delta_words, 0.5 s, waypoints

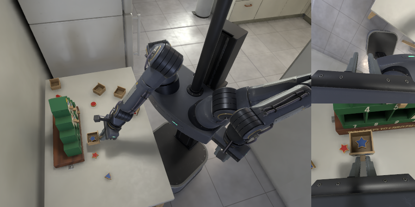R -197 942 495, -50 87 -7, -25 -6 97, 13. L 288 718 315, 0 100 0, -68 0 73, 25. Base. Camera 1012, 5 80 60, 100 -7 0

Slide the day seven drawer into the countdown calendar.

R left 21 down 2 near 19 tipnear 3 ccw 2 tipright 1 close 5 L right 0 B500500500
